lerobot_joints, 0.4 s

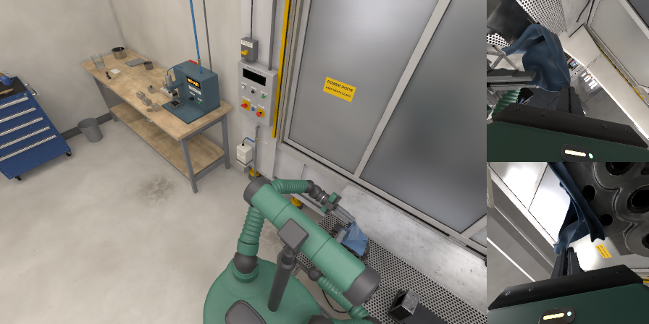R joints 45 119 65 126 102 89 -153, 513 -54 304, 77 0 64, 58 42 -69, 5. L joints 30 44 45 87 60 67 7, 553 -57 380, 0 -99 -13, 56 -10 82, 2. Torso joints 628. Base. Camera -260 -112 1442, 50 48 -72, 69 -72 -1
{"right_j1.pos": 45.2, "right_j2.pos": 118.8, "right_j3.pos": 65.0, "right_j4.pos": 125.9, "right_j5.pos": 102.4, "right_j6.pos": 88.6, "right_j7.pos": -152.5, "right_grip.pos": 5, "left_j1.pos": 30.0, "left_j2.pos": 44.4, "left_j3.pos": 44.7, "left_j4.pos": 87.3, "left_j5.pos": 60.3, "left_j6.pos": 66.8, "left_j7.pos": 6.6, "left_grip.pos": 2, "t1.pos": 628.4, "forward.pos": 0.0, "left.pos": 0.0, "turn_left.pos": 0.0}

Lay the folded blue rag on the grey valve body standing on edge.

{"right_j1.pos": 62.3, "right_j2.pos": 104.0, "right_j3.pos": 55.4, "right_j4.pos": 138.8, "right_j5.pos": 104.5, "right_j6.pos": 77.5, "right_j7.pos": -135.0, "right_grip.pos": 0, "left_j1.pos": 30.4, "left_j2.pos": 44.2, "left_j3.pos": 44.9, "left_j4.pos": 88.4, "left_j5.pos": 60.5, "left_j6.pos": 66.5, "left_j7.pos": 5.9, "left_grip.pos": 0, "t1.pos": 628.5, "forward.pos": 0.1, "left.pos": -0.2, "turn_left.pos": 0.0}
